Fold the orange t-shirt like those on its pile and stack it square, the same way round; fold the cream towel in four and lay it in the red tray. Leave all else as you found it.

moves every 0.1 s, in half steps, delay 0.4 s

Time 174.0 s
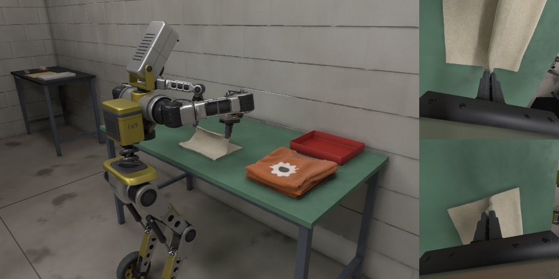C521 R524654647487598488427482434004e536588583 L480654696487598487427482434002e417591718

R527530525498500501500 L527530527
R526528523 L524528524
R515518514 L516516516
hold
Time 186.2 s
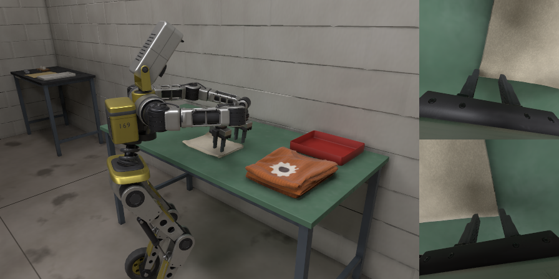C521 R511665636490599510568514428040e525596560 L540665664490599510432486572040e478598681

R500524500 L500524500
R500520500 L500520500
R500514500 L500514500
R500510500 L500510500
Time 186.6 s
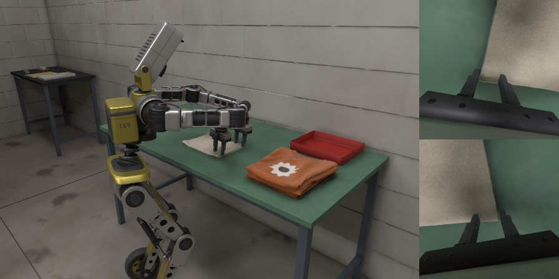C521 R511670636490599510568514428040e525598561 L541670664490599510432486572040e478600679

R500506500 L500506500
R500504500 L500506500
R500504500
hold
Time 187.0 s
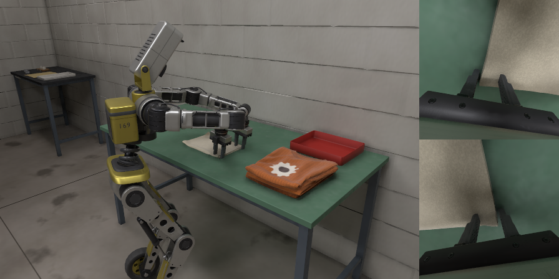C521 R511674636490599510568514428040e525601561 L541674664491599510432486572040e478603678

hold
R499504503500500500494 L497504503500500500494
R495504504500500500488 L495504504500500500488
R494504506 L495504506
R493502504500498500492 L495504506500500500492
R493502504 L494504506
R495504504498500501494 L494504506500500500494
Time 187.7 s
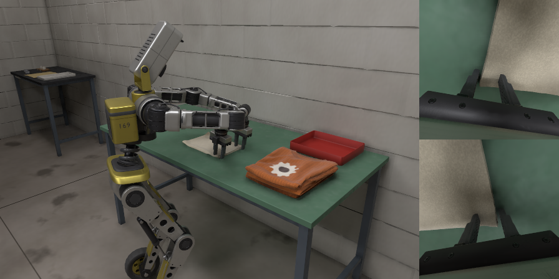C521 R511674636491599510568514428034e525601561 L541674664491599510432486572036e478603679

R494502506 L494504508
R494502506498500501492 L494504508501498502492
R494502506500500500492 L494504508501498502492
R493502504500500500494 L494504508500500500495
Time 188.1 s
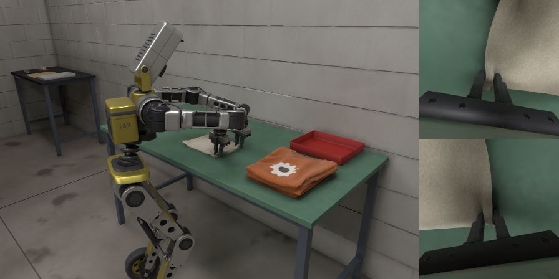C521 R510674637491599511569514429020e525601562 L540674664491599510432486572021e478603680

R495502504500500500494 L494504506500500500495
hold
R498504501
hold
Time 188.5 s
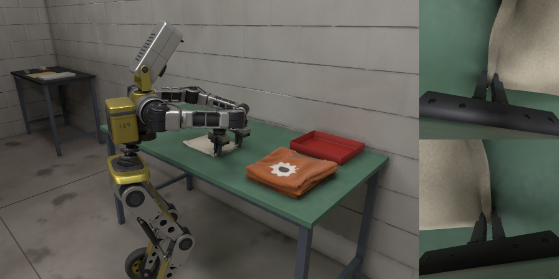C521 R509674638491599510569514429011e524601564 L539674666490599510431486571010e477603682

hold
R495488504498500501500 L494490508497500499500
R490472509497500499500 L490474514
R487464512497500497500 L487464519497500497500e486470536
R487464512497500497500 L488464514497500497500
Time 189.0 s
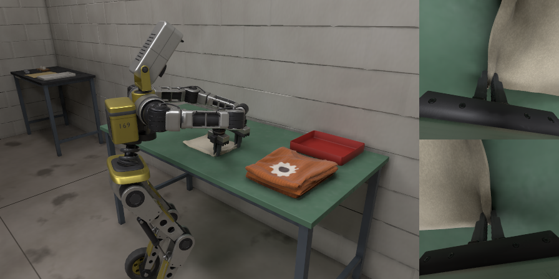C521 R508674639491599510569514429009e524601564 L538674666491599511431486571009e477602683

R486466515495500497500 L486466517494500495500
R485466517495500497500 L485468517494500495500
R483468518495500497500 L483468520494500495500
R483470518497500497500 L483470518494500495500
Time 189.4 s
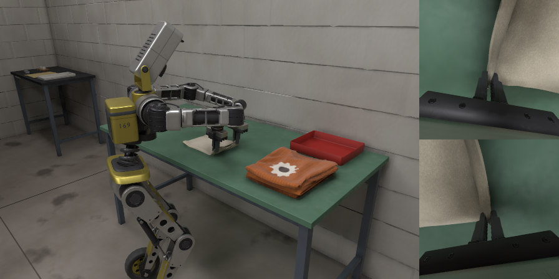C521 R507668641492599509569512428008e524598566 L536668669492599509431488572008e475599688

R481472519496500495500 L483470520494500494500
R481472521496500495500 L481472521494500494500
R479474521495500497500 L479474521494500494500
R479476521497500497500 L480476523491500492500
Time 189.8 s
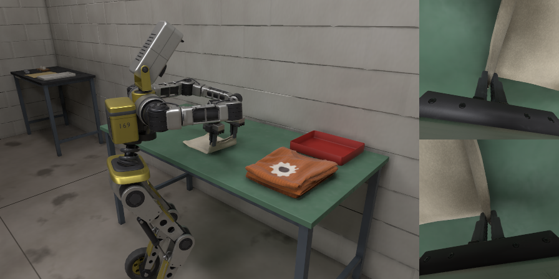C521 R503661644494600505569508428008e523594572 L532661672496600505431494572008e470595697

R480476523497500497500 L480476523491500492500
R478474524 L478476524491500492500
R476478522497500499500 L478478524491500492500
R476484524497500497500 L478484524489500491500
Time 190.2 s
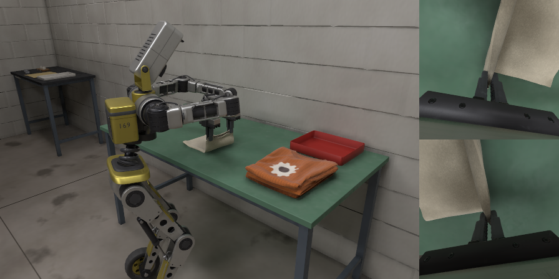C521 R499655649497600502569504428008e521590578 L528655677501600500431501572008e463592705

R477490526 L477490526489500491500e453494532
R475496527 L476498529491500490500e453498530
R475500527 L475500527491500490500
R475502527 L475502527488500489500
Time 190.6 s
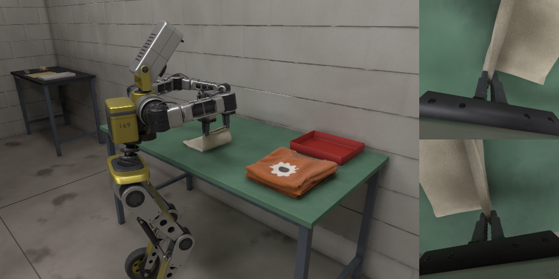C521 R494650654499600501569501428008e518588585 L524650682507600493431510572008e454591713

R475504527 L475504527488500489500
R474508525 L477506526491500490500
R476512524 L477512526491500492500
R478518524 L478518524491500492500
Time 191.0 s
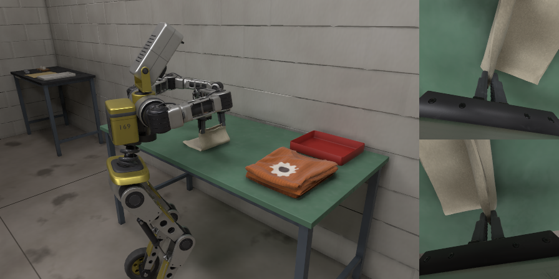C521 R489650660500600500569500428008e514588591 L518650688514598486432520571008e444591719

R478524524 L478522524491500492500
R478524522 L480526523491500492500
R479524521 L480526523491500492500
R479524521 L480524523493500492500
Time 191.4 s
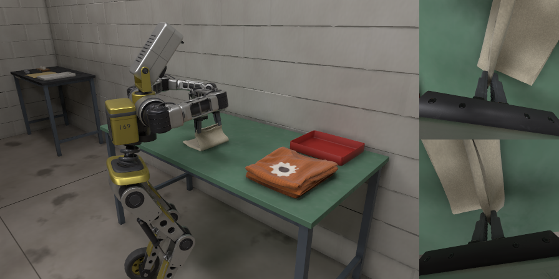C521 R484652665500600500569500428008e510589597 L513652694521595478434530569008e433594724

R479524521 L480524523493498492500
R479524521 L479524521494498494500
R481522521 L481522521494500494500
R481518519500496500500e481550512 L485518517494500494500
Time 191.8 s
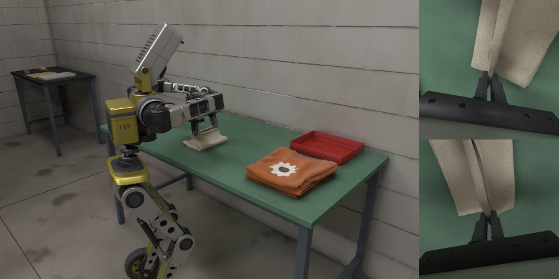C521 R479657670500600500569500428008e505592603 L509657698526592472436538567008e425597727

R487514512500498500500e482590504 L488514514494500495500
R495510506e489566497 L494508508
Re497522497
hold
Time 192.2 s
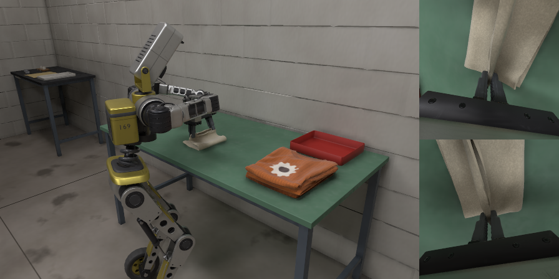C521 R475662675500600500569500428008e500595607 L505662703531589468438545565008e418600728

hold
R495504506506502505500 L497506505499500498500
R491508511509502510500 L493512511
R490510514512500511500 L490514514497500499500
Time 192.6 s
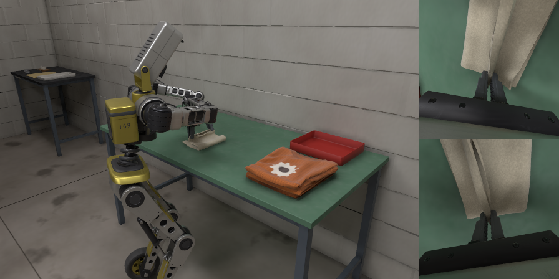C521 R474663676500600500570500428008e498607608 L503663704532588466439547564008e415600728

R488512514512500511500 L490514514497500499500
R488512514512500513500 L490514514
R488510514512500513500 L490514516499500498500
R487510512512500513500 L490512516
